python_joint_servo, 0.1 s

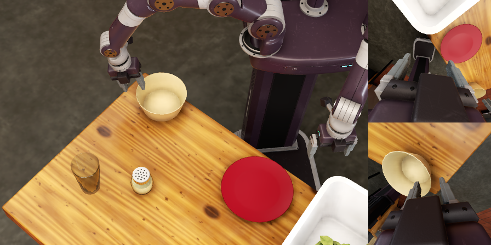R joints 93 54 16 81 2 44 -87, 44 -585 110, 3 25 -97, -12 -96 -25, 50. L joints -33 37 4 101 0 38 33, 411 -42 240, 0 0 -100, 0 -100 0, 94. Torso joints 938. Camera 1206 -559 1777, -52 6 -85, 10 100 1
right.servo_j([1.623, 0.940, 0.279, 1.417, 0.027, 0.761, -1.517])
right.gripper.move(0.050)
left.servo_j([-0.577, 0.643, 0.071, 1.766, 0.001, 0.661, 0.577])
left.gripper.move(0.094)
torso.move(0.938)

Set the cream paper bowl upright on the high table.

right.servo_j([1.623, 0.961, 0.290, 1.411, 0.028, 0.735, -1.518])
